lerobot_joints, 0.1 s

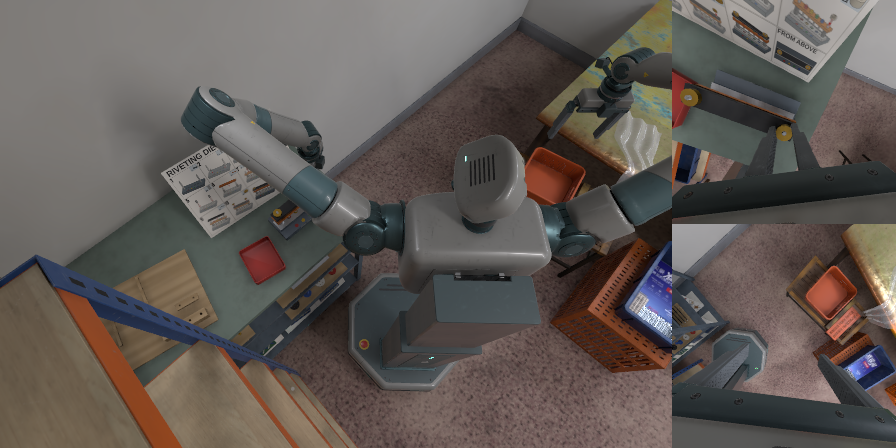R joints -13 137 4 121 -52 59 -153, 452 -415 314, 0 0 -100, 0 -100 0, 128. L joints -31 128 -2 137 88 -41 132, 382 406 127, 0 0 -100, 96 -27 0, 27. Torso joints 753. Base. Camera -296 279 1253, 42 4 -91, 3 -100 -3
{"right_j1.pos": -12.7, "right_j2.pos": 137.3, "right_j3.pos": 3.9, "right_j4.pos": 120.8, "right_j5.pos": -52.0, "right_j6.pos": 58.8, "right_j7.pos": -152.8, "right_grip.pos": 100, "left_j1.pos": -30.6, "left_j2.pos": 128.2, "left_j3.pos": -1.6, "left_j4.pos": 136.7, "left_j5.pos": 88.0, "left_j6.pos": -41.4, "left_j7.pos": 132.5, "left_grip.pos": 21, "t1.pos": 753.3, "forward.pos": 0.0, "left.pos": 0.0, "turn_left.pos": 0.0}

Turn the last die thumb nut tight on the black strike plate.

{"right_j1.pos": -12.7, "right_j2.pos": 137.3, "right_j3.pos": 4.0, "right_j4.pos": 120.8, "right_j5.pos": -52.0, "right_j6.pos": 58.9, "right_j7.pos": -152.9, "right_grip.pos": 100, "left_j1.pos": -30.7, "left_j2.pos": 129.2, "left_j3.pos": -2.1, "left_j4.pos": 136.8, "left_j5.pos": 88.1, "left_j6.pos": -40.3, "left_j7.pos": 98.0, "left_grip.pos": 12, "t1.pos": 752.8, "forward.pos": 0.0, "left.pos": 0.2, "turn_left.pos": 0.0}
